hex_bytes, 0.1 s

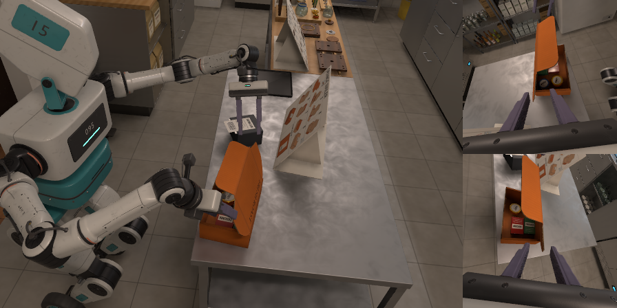R 18 799 651, 48 79 38, 86 -33 -39, 50. L 101 793 1003, 7 79 -61, -98 16 9, 50. Base. Camera 1023, 3 67 74, 100 -5 0

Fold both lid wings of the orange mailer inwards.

80A84F81F85B80277B9B68007BE82C83F79E8C59C6800800800
